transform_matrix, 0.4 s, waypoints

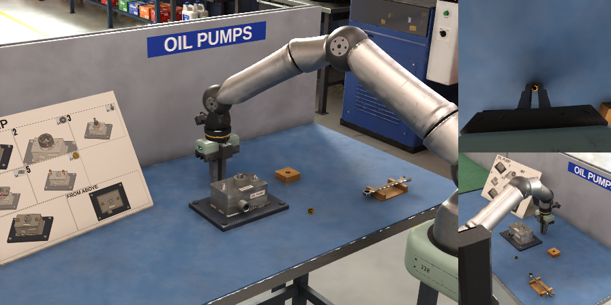R 244 -615 16, 0 0 -100, -100 -4 0, 12. Base. Camera 1093 606 734, -54 -74 -39, -81 58 1
matrix: 0.043 -0.999 -0.001 0.244 -0.999 -0.043 0.002 -0.615 -0.002 0.001 -1.000 0.016; gripper: 0.012
base: 0.000 0.000 0.000

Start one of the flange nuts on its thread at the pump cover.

matrix: 0.121 -0.993 -0.001 0.246 -0.993 -0.121 0.002 -0.612 -0.002 0.001 -1.000 0.067; gripper: 0.000
